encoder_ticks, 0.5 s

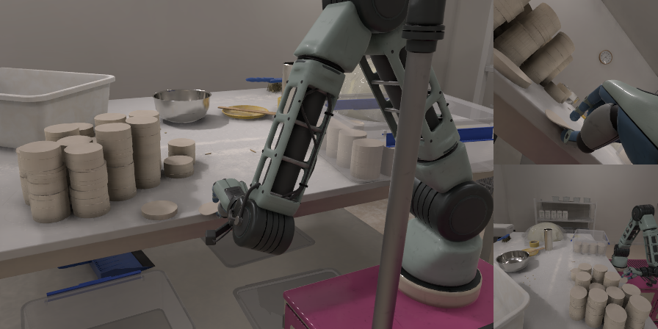R joints -80 26 15 130 -84 93 153, 446 378 13, 72 -7 -69, 69 0 72, 6, tips 13 27 104, 13 55 105, 5 36 61, -8 34 55, -17 33 49. Camera -352 680 421, 85 -39 -35, -41 -91 1
1138,2344,2221,3526,1096,3106,3789,6,13,27,104,13,55,105,5,36,61,-8,34,55,-17,33,49

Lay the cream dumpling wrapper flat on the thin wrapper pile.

1138,2344,2221,3525,1095,3106,3788,0,13,31,104,13,49,105,5,37,63,-8,34,56,-18,33,51
